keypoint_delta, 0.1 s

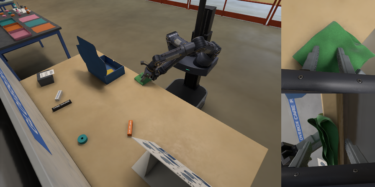R -1 884 1097, -71 -18 -68, -12 98 -13, 67. L -41 857 1049, -56 83 7, 12 0 99, 36. Base. Camera 1675, -4 70 71, 100 6 0

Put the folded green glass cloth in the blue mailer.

R501499499497511500499488504 L500502500501501501501501501 B500500500
